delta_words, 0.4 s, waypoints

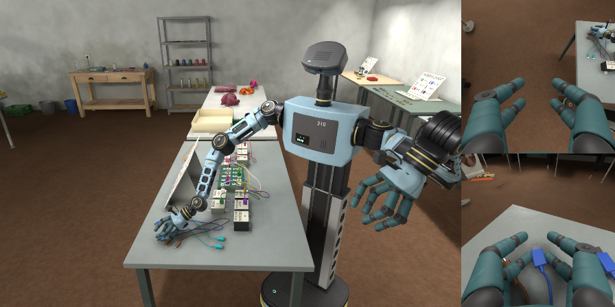R -337 861 987, -80 50 -33, -38 0 92, 28, tips 19 -23 131, 19 21 131, -19 17 129, -19 -16 129. L 290 383 495, -56 83 -2, -4 0 100, 40, tips 19 28 131, 19 -28 131, -19 -28 131, -19 28 131. Base. Camera 888, -1 43 90, 100 2 0

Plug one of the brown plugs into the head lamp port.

R right 0 tipaway 0 open 12t500495500i500507500m500506498r500494498 L right 0i500500500m500500500r500500500 B500500500
